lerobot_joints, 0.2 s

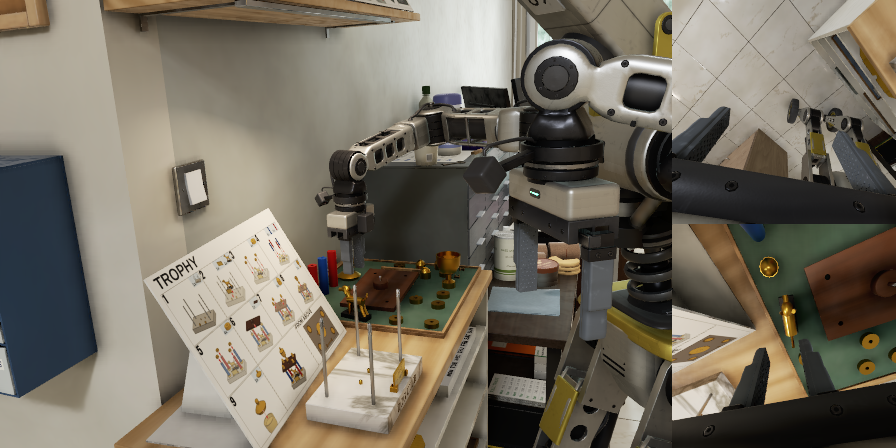R joints 91 69 -101 107 87 -81 81, 409 -334 132, 0 0 -100, -68 -73 0, 33. L joints 136 77 -116 117 -73 102 -140, 342 344 305, 0 0 -100, 0 -100 0, 110. Torso joints 437. Base. Camera 629 843 535, -15 -96 -25, -98 17 -6
{"right_j1.pos": 90.8, "right_j2.pos": 69.3, "right_j3.pos": -100.6, "right_j4.pos": 107.4, "right_j5.pos": 87.0, "right_j6.pos": -80.6, "right_j7.pos": 81.3, "right_grip.pos": 30, "left_j1.pos": 136.2, "left_j2.pos": 77.1, "left_j3.pos": -116.1, "left_j4.pos": 117.3, "left_j5.pos": -72.5, "left_j6.pos": 102.5, "left_j7.pos": -140.1, "left_grip.pos": 100, "t1.pos": 437.2, "forward.pos": 0.0, "left.pos": 0.0, "turn_left.pos": 0.0}

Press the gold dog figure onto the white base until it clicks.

{"right_j1.pos": 88.8, "right_j2.pos": 70.0, "right_j3.pos": -101.2, "right_j4.pos": 105.8, "right_j5.pos": 85.8, "right_j6.pos": -78.3, "right_j7.pos": 82.8, "right_grip.pos": 30, "left_j1.pos": 136.1, "left_j2.pos": 77.1, "left_j3.pos": -116.1, "left_j4.pos": 117.3, "left_j5.pos": -72.6, "left_j6.pos": 102.5, "left_j7.pos": -140.1, "left_grip.pos": 100, "t1.pos": 437.2, "forward.pos": 0.0, "left.pos": 0.0, "turn_left.pos": 0.0}
